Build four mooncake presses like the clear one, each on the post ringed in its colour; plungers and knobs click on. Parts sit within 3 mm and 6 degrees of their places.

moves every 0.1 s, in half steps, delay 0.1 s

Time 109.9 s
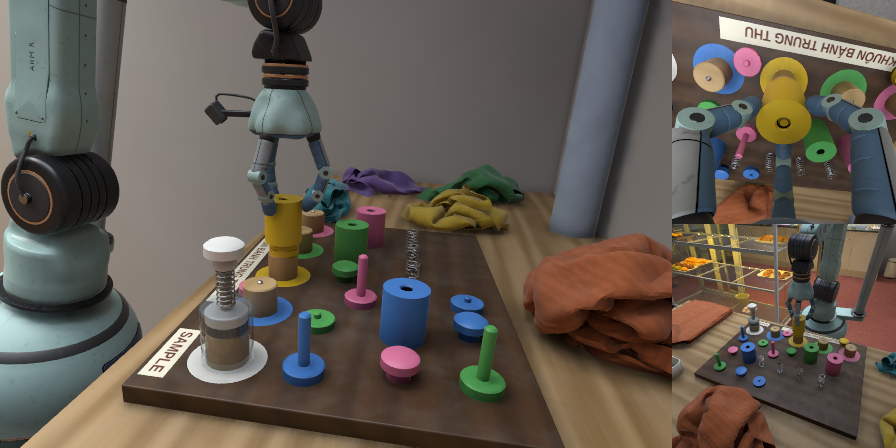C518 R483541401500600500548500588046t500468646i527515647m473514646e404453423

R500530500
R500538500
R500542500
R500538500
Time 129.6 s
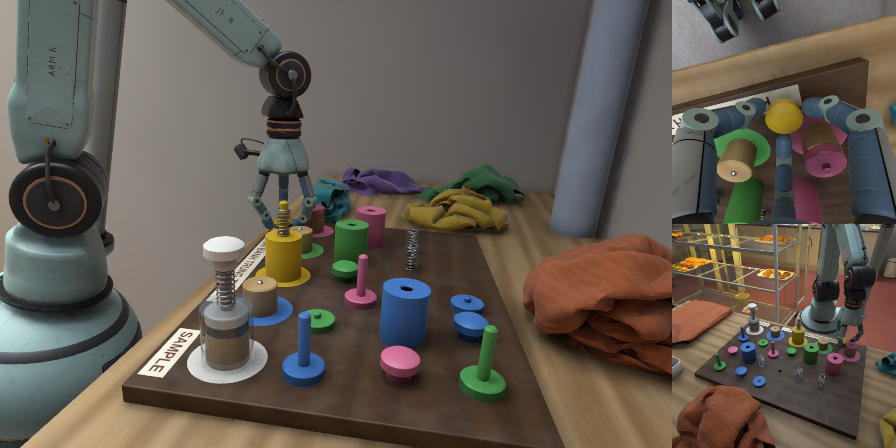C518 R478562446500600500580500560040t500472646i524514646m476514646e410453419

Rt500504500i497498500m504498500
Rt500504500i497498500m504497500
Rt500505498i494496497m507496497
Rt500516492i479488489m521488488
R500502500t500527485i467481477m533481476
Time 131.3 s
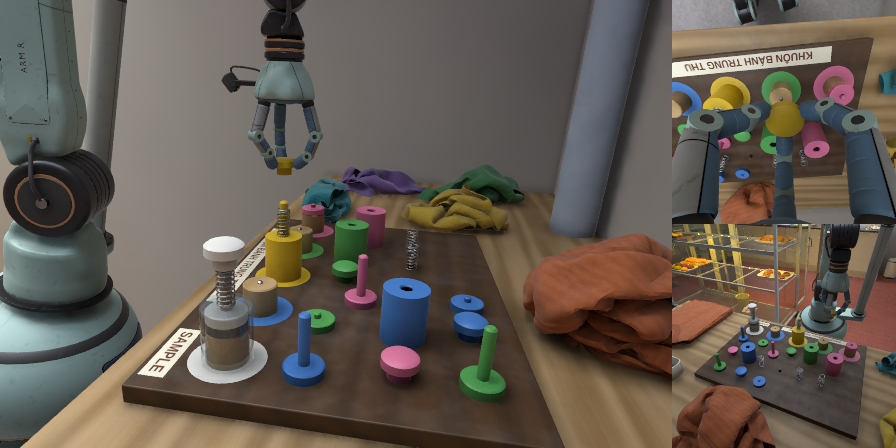C518 R480531426500600501568499574031t500477645i521513645m480512645e395452419

R514492401498472499500
R511502414498478499500
R509512430497482500500
R506522458497488500500
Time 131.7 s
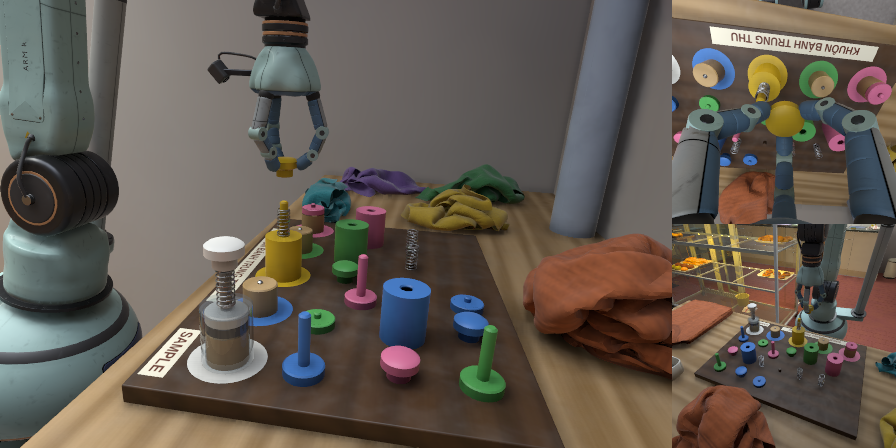C518 R482528406500600501553499585031t500477645i521513645m480512645e399452423

R502526481
R501518496
hold
hold
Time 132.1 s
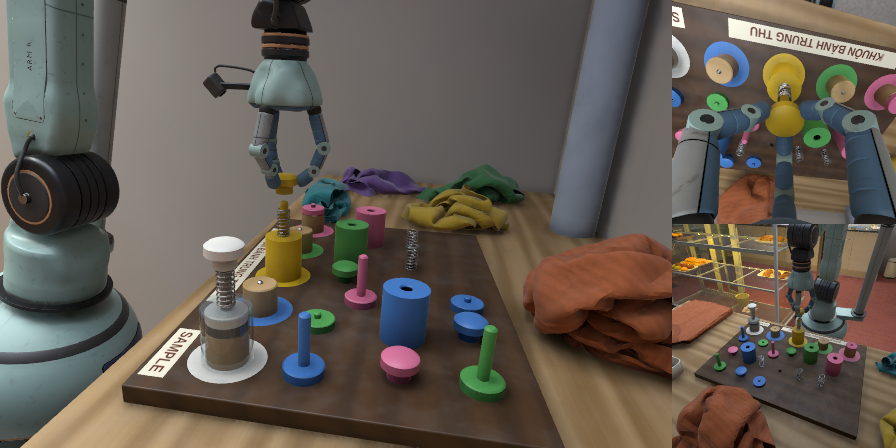C518 R483532400500600500548500588031t500477645i521513645m480512645e402453424

hold
R497508500
R497514500
R500516500
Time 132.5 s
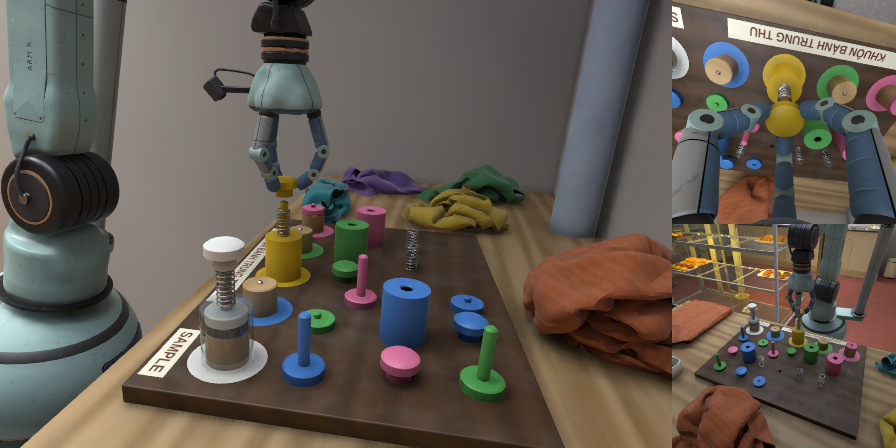C518 R483534400500600500548500588031t500477645i521513645m480512645e402453424

R500516500
R500516500
R500514500
R500514500t500527485i466478474
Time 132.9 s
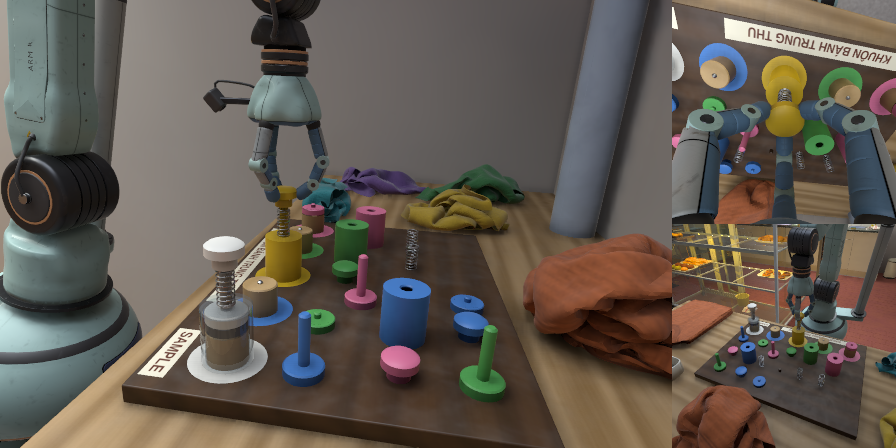C518 R483537400500600500548500588031t500477645i521513645m480512645e403453423

R500518500
R500524500
R500530500t500528484i466480475
R500532500
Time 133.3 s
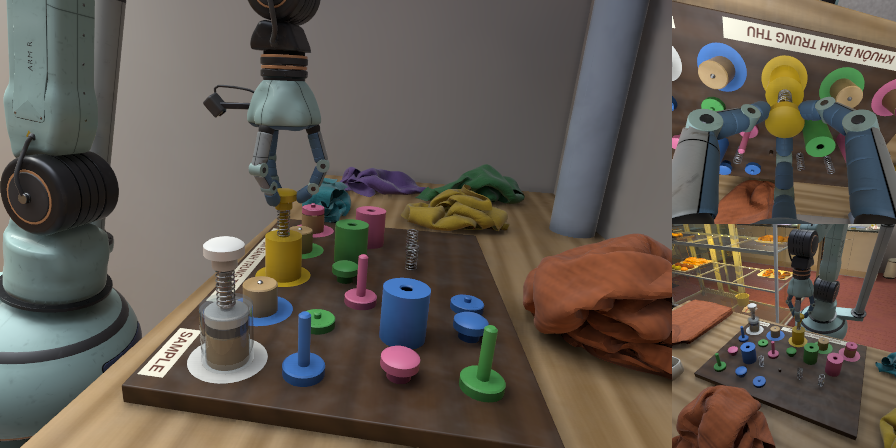C518 R483538400501600500548500588030t500477645i521512644m481512644e403453423

R500534500
R499534502
R499534502
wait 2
R500516500t500514494i481489491m519489491
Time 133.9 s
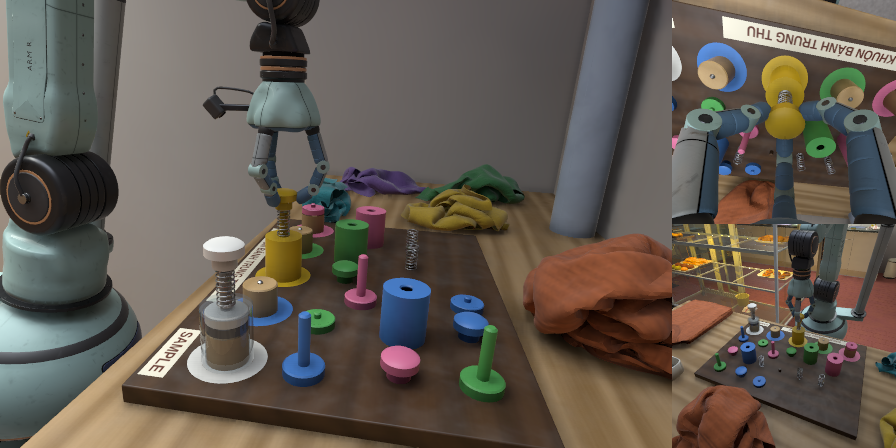C518 R483539400501600499548500588030t500478644i520513643m481512644e403453423

R500502500t500499500i499500500m501500500
R500502500t500498500i501501500m499501500
Rt500497500i503502500m497502500
R499502502t500497500
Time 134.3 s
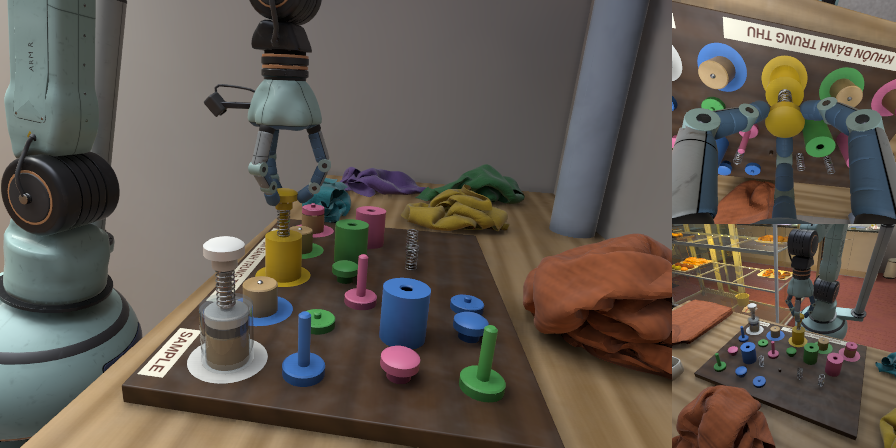C518 R483538400500600500548500588034t500475644i522514644m479513645e403453423

hold
hold
Rt500497501i502501501m497501501
R500498500t500496502i503501502m496502502
R500492500t500495502i504501502m495502502
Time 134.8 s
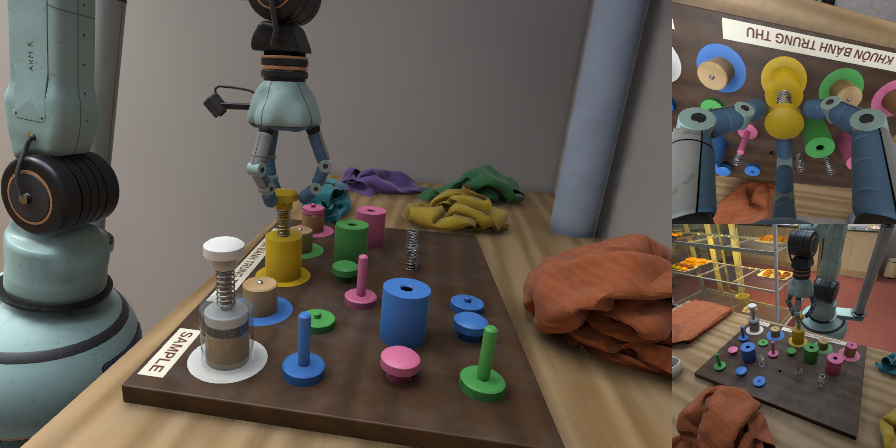C518 R483538400500600500548500588042t500471645i525515645m476515645e403453423

R501484498
R501476498
R505470497t500499500i501501500
R509470495t500506500i496498500m505497500
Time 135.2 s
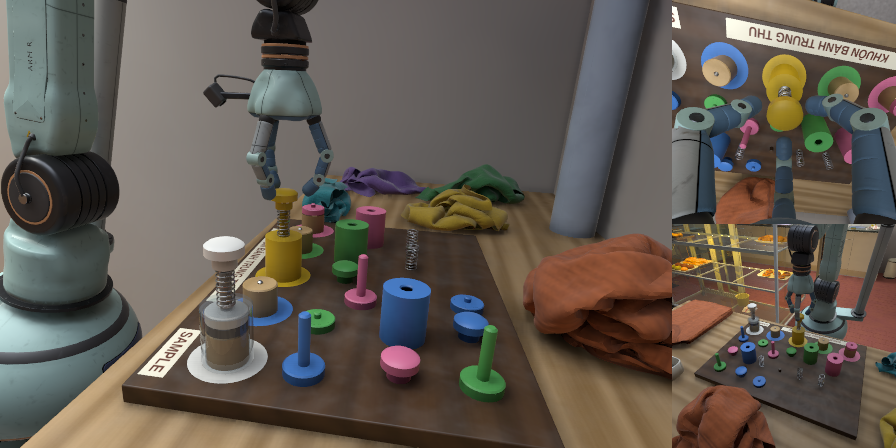C518 R483534400500600500548500588049t500467647i528516646m472516647e402453424

R516472490t500512500i490494500m510494500
R525476482t500512500m510494500
R544484471t500503499i497498499m504498499
R561494460t500512495i485491493m517490492
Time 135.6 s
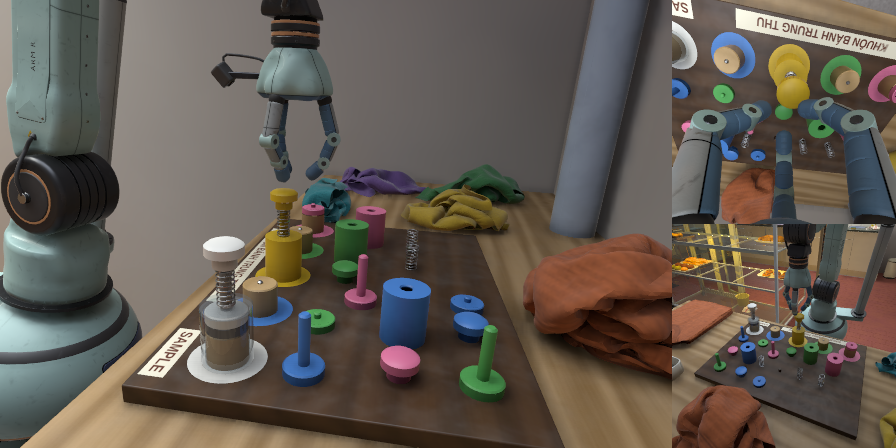C518 R488528397500600500548500588029t500479647i520511646m481511647e405453423

R573506452t500505498i494497498m506496497
R577520447t500515494i482490491m518490490
R571540452t500496503i505503504m494504504
R557556462t500503499i495497498m505497498
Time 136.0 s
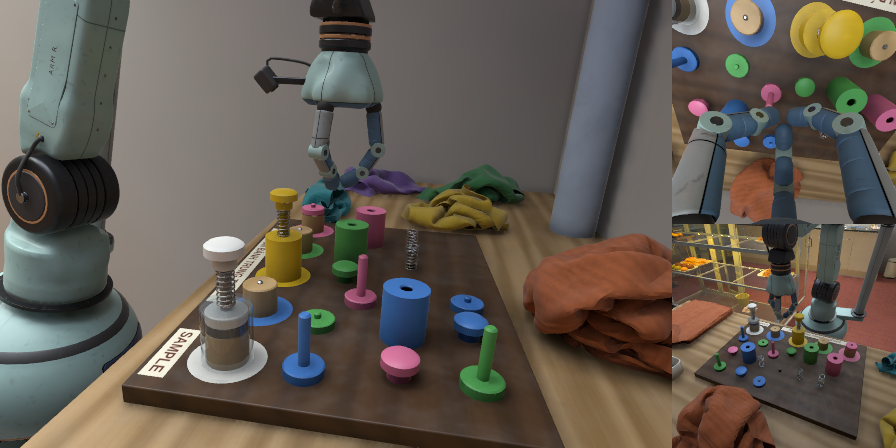C518 R503531387499600500548500588002t500489642i508504641m494504640e421456418

R539564475t500491504i509505505m490506506
R520562485
R507548495
R500532500t500498501
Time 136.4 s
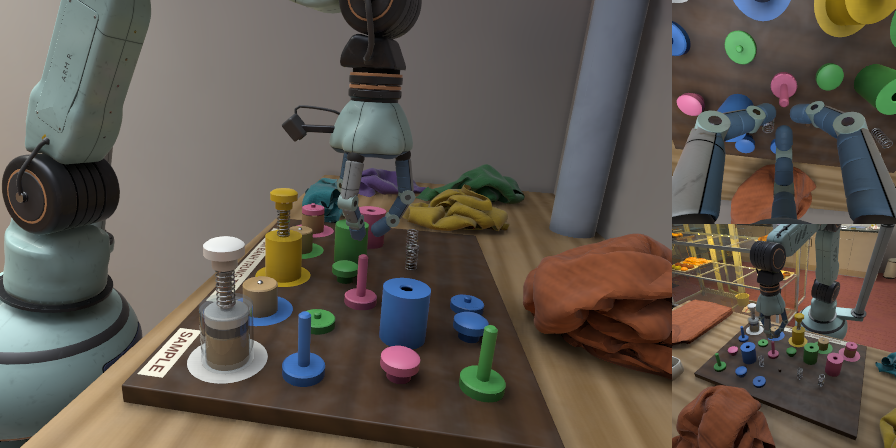C518 R510544382499600500548500588019t500481646i515508645m485508646e432460413

R499514502
hold
R500500500
hold
R500502500
R500508500
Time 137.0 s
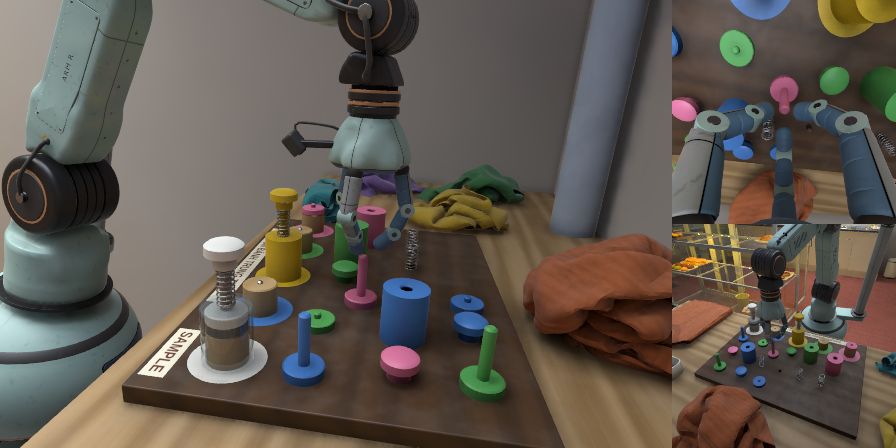C518 R510547382500600500548500588023t500480646i517509646m484509647e433461413

R500514500
R500524500
R500532500
R500536500
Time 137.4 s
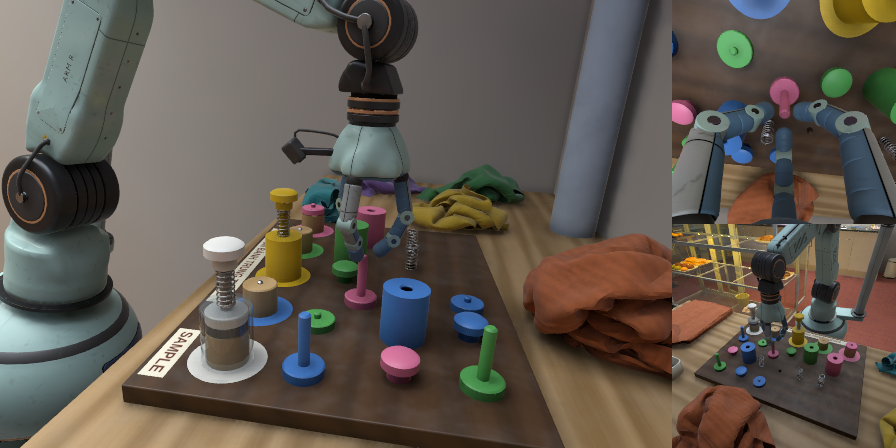C518 R510550382500600500548500588023t500480646i517509646m484509647e434461412

R500536500t500505500i497498500m504498500
R500530500
R500522500t500505500i496498500m504497500
Rt500505500i496498500m505497500
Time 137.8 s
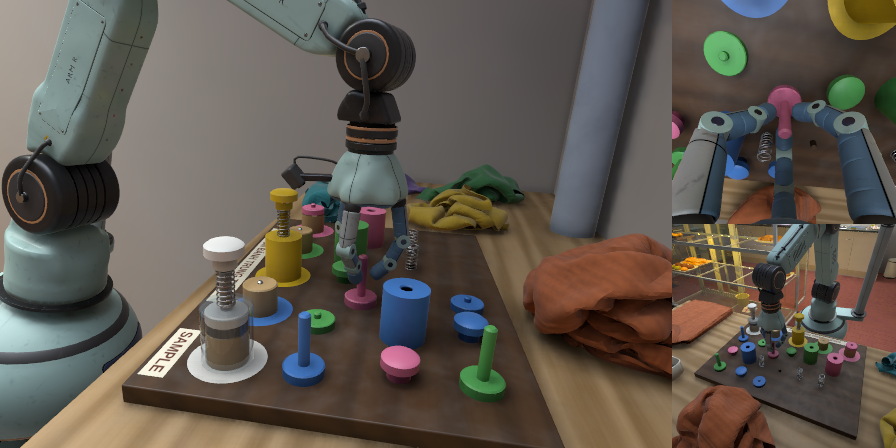C518 R510557382500600500548500588017t500484647i515508646m486508647e436462412

R499504502t500505500i496498500
Rt500505500i496498500m505497500
R500500500t500504498i494497497m507496496
Rt500515491i481489487m520489486
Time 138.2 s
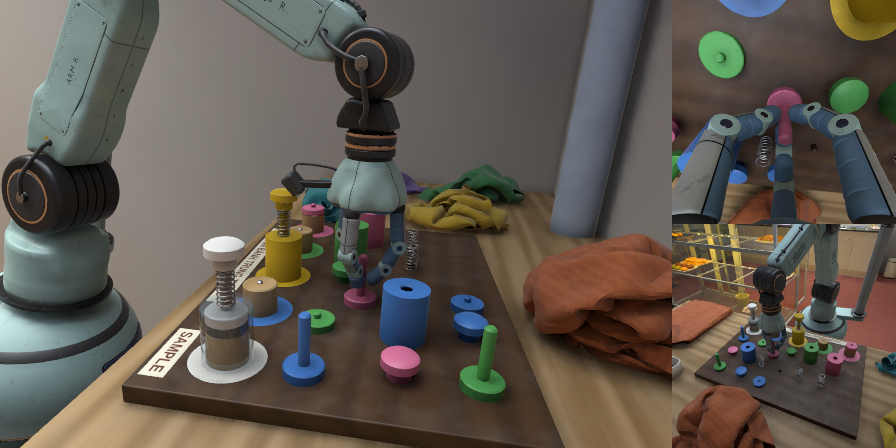C518 R510558382500600500548500588009t500488647i512507647m489506647e437462412

Rt500524483i470483475m531483473
R500498500t500527481i468481471m533481470
R499480502t500525482
R499460507
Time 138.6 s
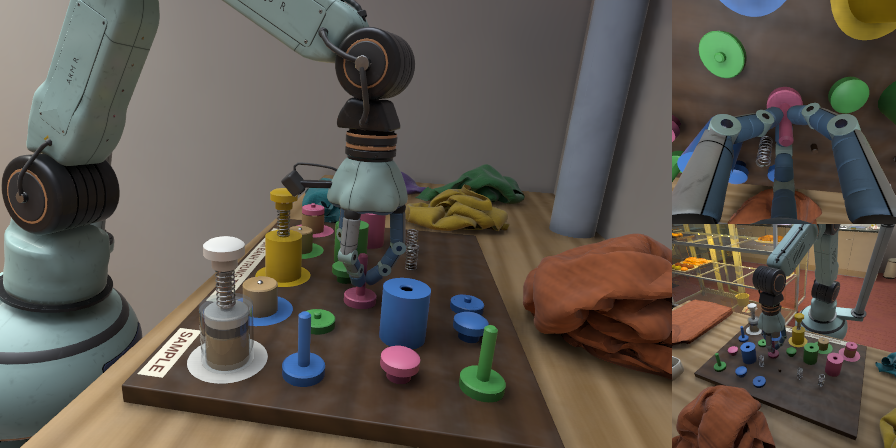C518 R510558382500600500548500588005t500491645i510506646m491505646e437462412

R494442526i468482472
R486432548
R479438570
R475450591
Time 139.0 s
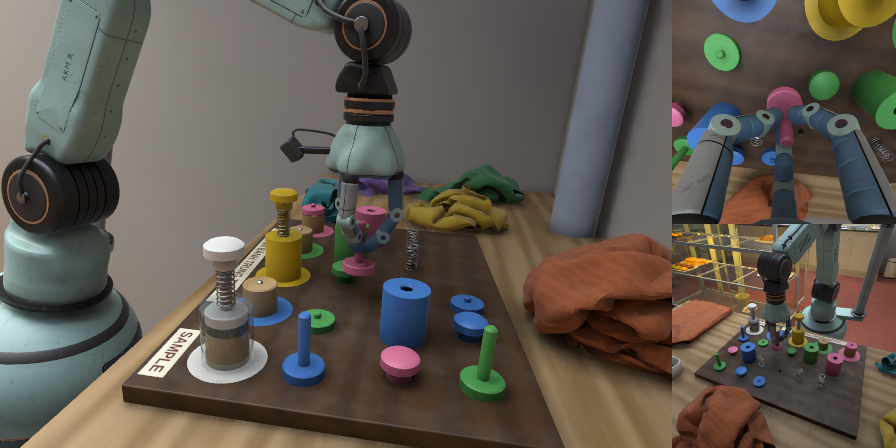C518 R509547387500600500548500588005t500491645i510506645m491505646e431459415

R473464599
R472474604
R471482605
R471486605
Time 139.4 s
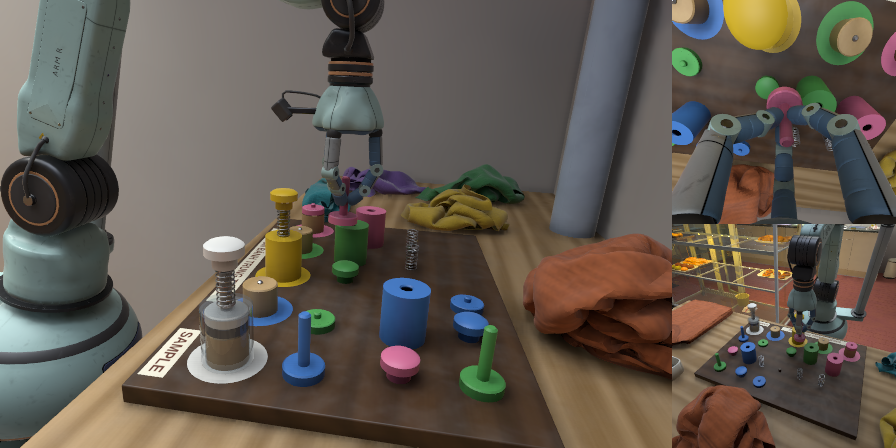C518 R503539408500600499548501588005t500491645i510506645m491505646e420456420

R471490605
R469494607
R469498607
R472504604
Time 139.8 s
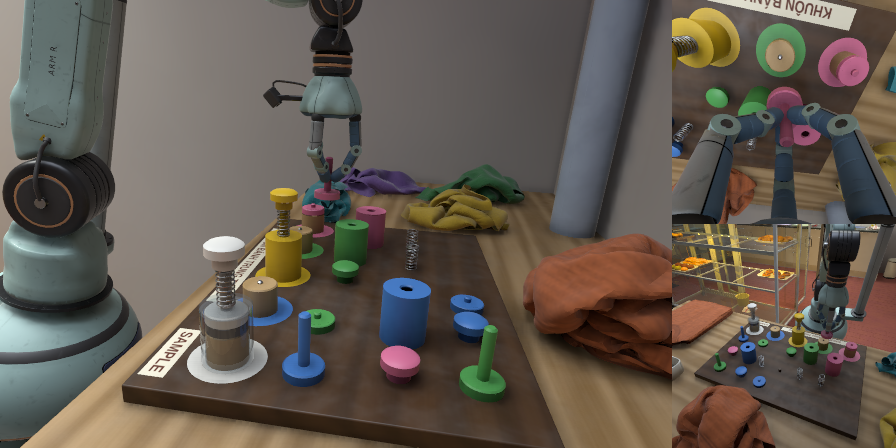C518 R497536431501600499548501588005t500491645i510506645m491505646e413454420

R476516589
R481528570
R488534540
R496534515
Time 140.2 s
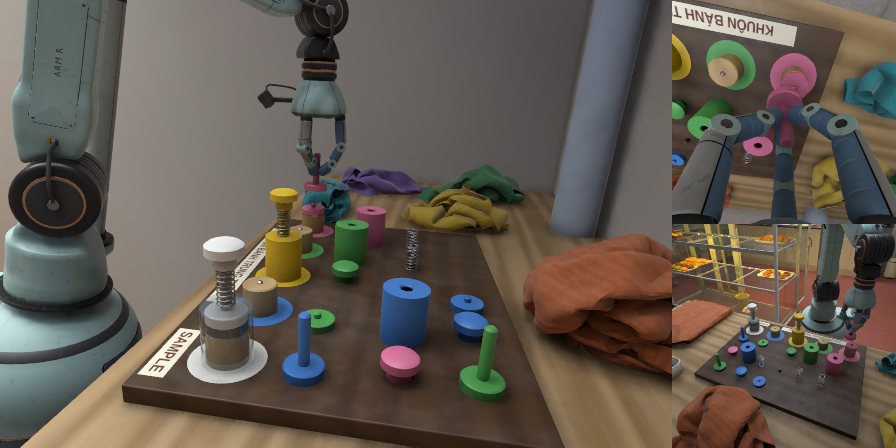C518 R492539450501600499548501588005t500491645i510506645m491505646e414454420

R500520503502500501500
hold
hold
hold
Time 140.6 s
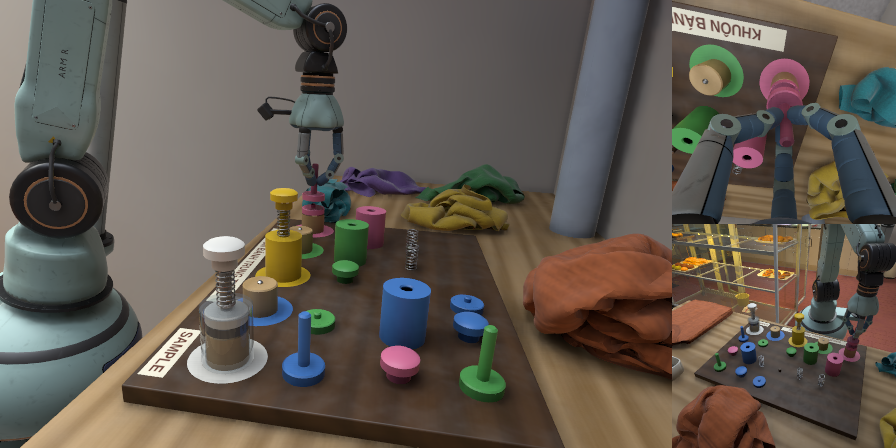C518 R491544452500600500548500588005t500491645i510506645m491505646e415454421

R497506497504500495500t500524484m533482470
R495512496506500492500
R497512497
R500512500
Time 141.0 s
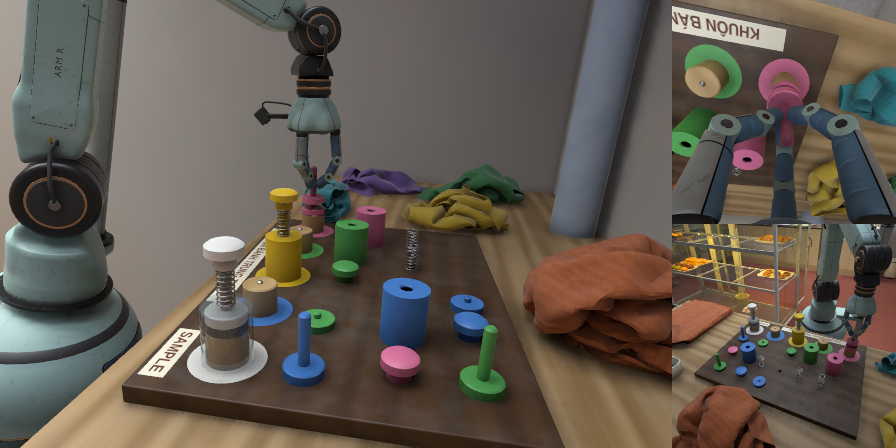C518 R491545451503600502548496588005t500491645i510506645m491505646e413454420

R502512501
R500512500
R500514500
R500516500
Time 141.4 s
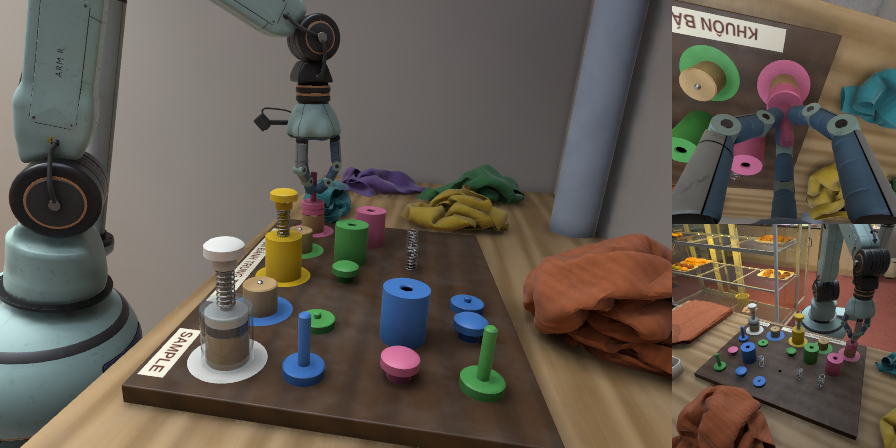C518 R491547452503600503548496588005t500491645i510506645m491505646e414454420

R500522500
R500528500t500524483m532481471
R500532500
R500534500
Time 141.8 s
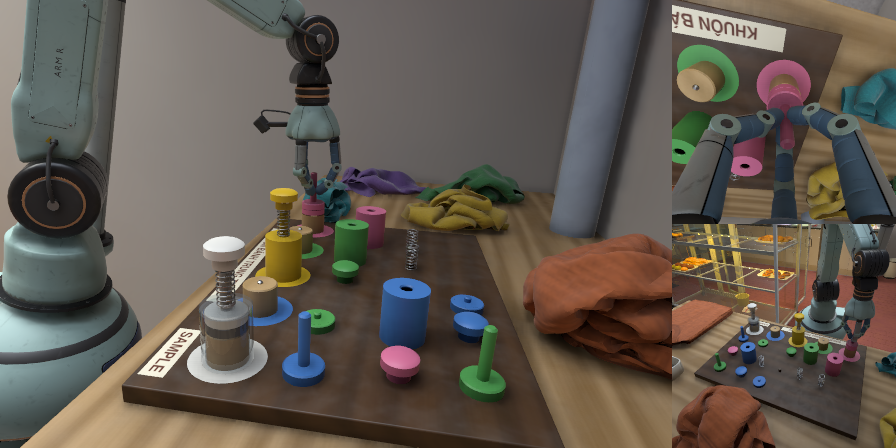C518 R491548452504600503548495588005t500492644i510506645m491505645e414454420

R500534500
R500534500500500503500
hold
Ri469482474
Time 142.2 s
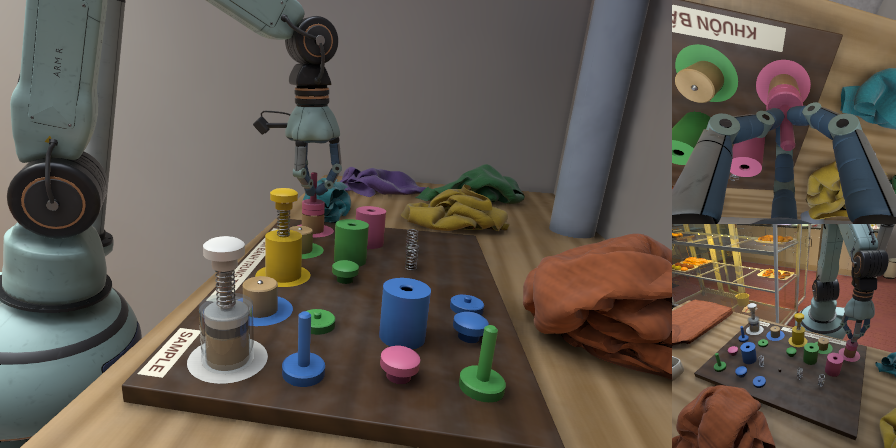C518 R491548452504600504548494588005t500492644i510506644m491505645e414454420

R500530500t500518489i475486482m525485481
R500516500t500506497i491495496m510494495
R500502500t500499500i501500500m499500500
R500500500t500497500i502501500m498501500
Rt500495500i504502500m495503500
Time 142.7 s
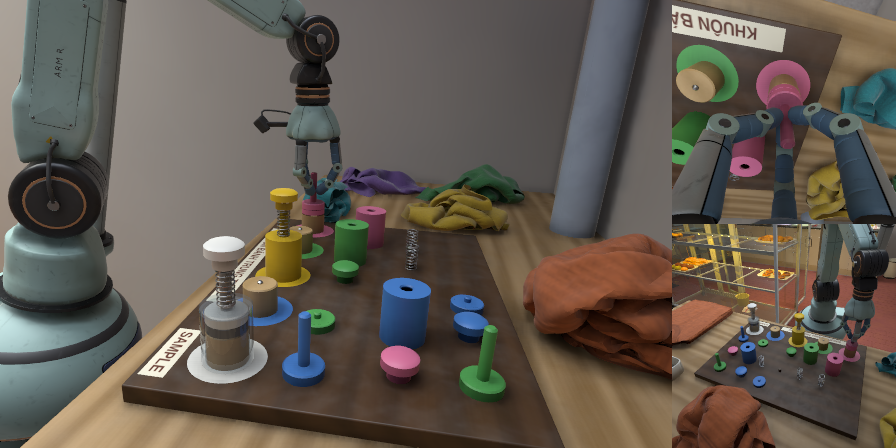C518 R491548452503600504548495588007t500490644i511507645m490506645e414454420

Rt500487501i510506501m489506500
Rt500487502i511506502m488506501
Rt500491502i506503501m493504501
Ri502501501
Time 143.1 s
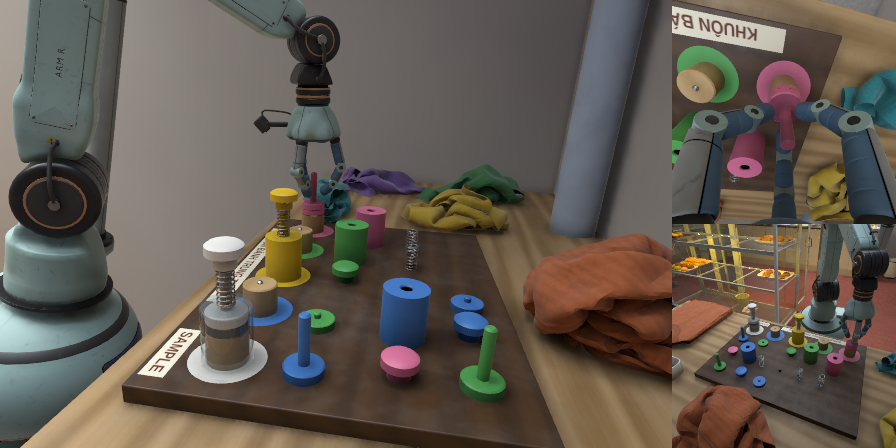C518 R491548452503600503548496588028t500478645i520512646m481511646e414454420

R500498503
R502492504
R502480501
R500466500
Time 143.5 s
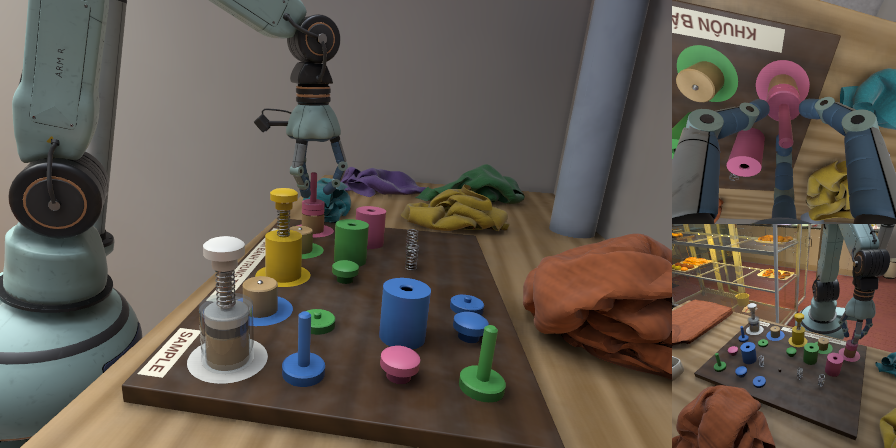C518 R491547452503600503548496588034t500475647i522513647m478513646e414454420

R504448498
R512436495t500494500i505503500m495503500
R532444483499500502500t500486500i512507500m488507500
R553464471i511506500
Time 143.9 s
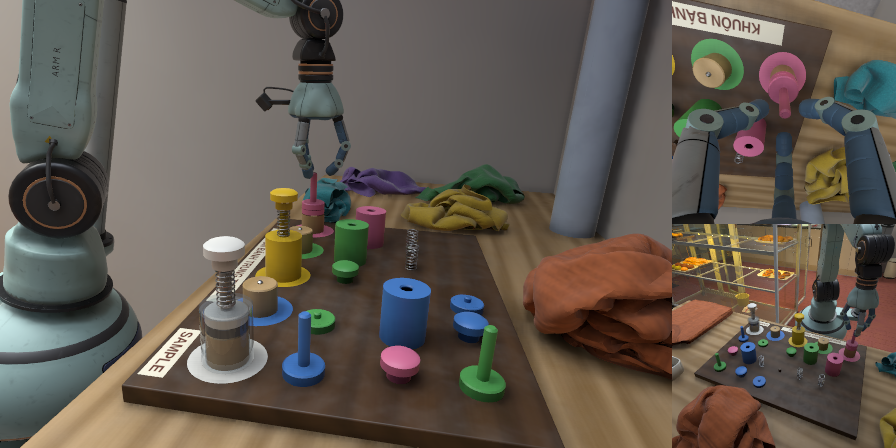C518 R492537451503600503548496588036t500474647i523513647m478513646e412454419

R570488462497500503500
R580508457497500503500t500498500
R578526458496500502500
R567540462496500502500
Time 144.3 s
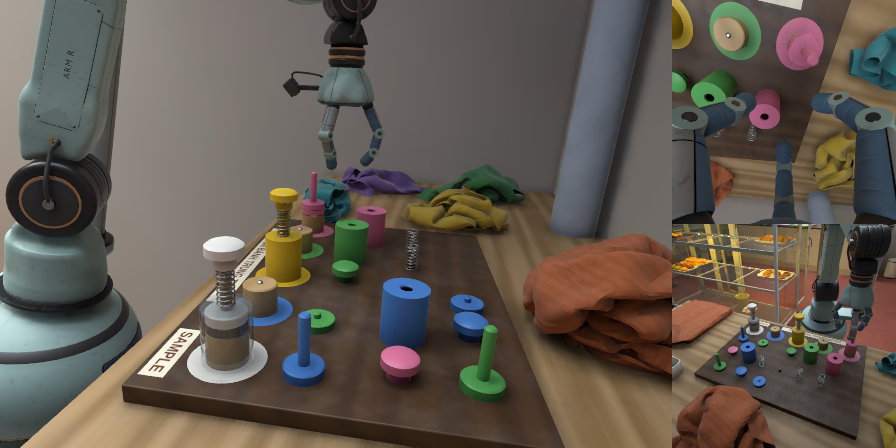C518 R506533444501600502548498588061t500461647i533519647m467519646e422456422

R547552474
R527556486
R509546495498500499500
R501532498
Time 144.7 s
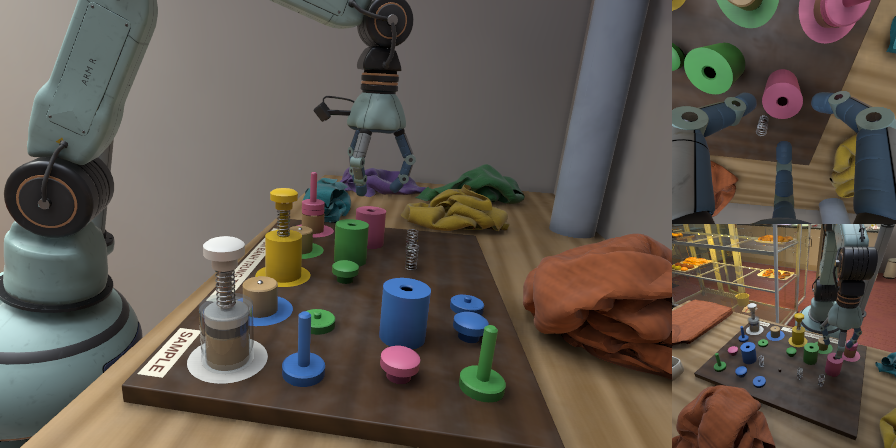C518 R517543438499600501548500588061t500462647i533519647m466520646e434461424

R500516500
hold
hold
hold
R499508502
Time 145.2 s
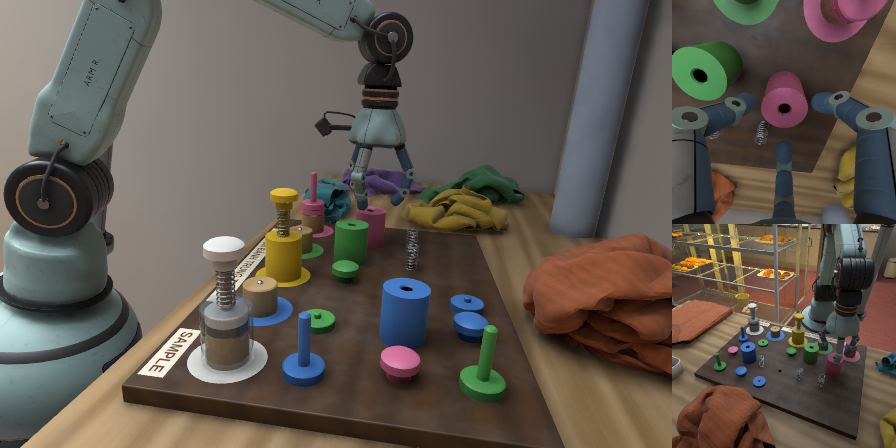C518 R517547437500600500548500588061t500462647i533519647m466520646e435461424

R497518500
R497524500
R500528500t500505500i495497500m504498500
R500522500
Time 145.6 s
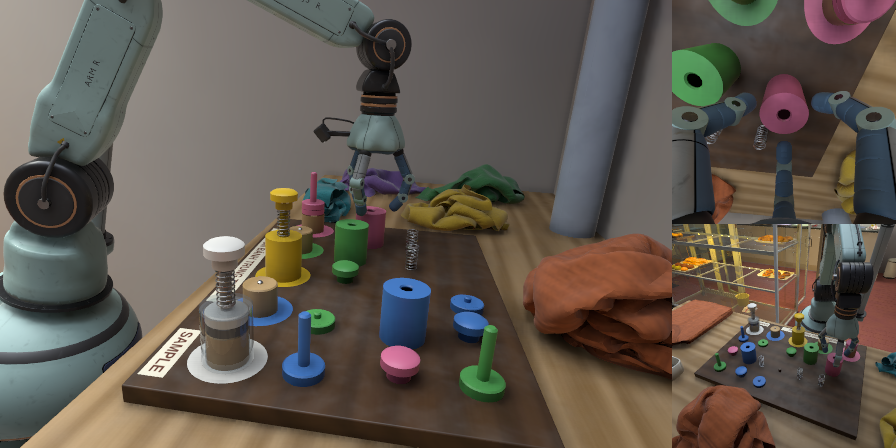C518 R517551438500600500548500588061t500462647i533519647m466520646e436461424

R500516500t500505500m504498500
Rt500505500i495497500m504498500
Rt500505500i495497500m504498500
Rt500501500i498499500m504497500
